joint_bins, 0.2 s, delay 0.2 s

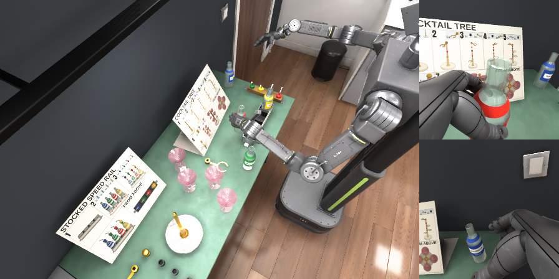R joints 48 47 -45 70 95 -39 23, 664 -265 271, 13 76 -64, 99 -17 0, 81, tips 13 -11 103, 18 88 105, 3 90 105, -10 90 102, -23 85 87. L joints 17 29 -13 90 60 -49 27, 580 184 182, 9 -73 -68, -99 -13 0, 50, tips 13 -9 105, 18 -70 105, 3 -72 105, -11 -71 102, -23 -67 92. Torso joints 880. Base. Camera 303 946 1205, 29 -46 -84, -87 -49 -3

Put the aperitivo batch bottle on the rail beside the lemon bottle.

128 128 128 128 128 128 128 255 128 128 128 128 128 128 128 128 128 128 128 128 128 128 128 118 107 118 141 89 125 148 112 128 128 128 128 128 128 128 128 128 128 128 128 128 128 128 128 128 128 128
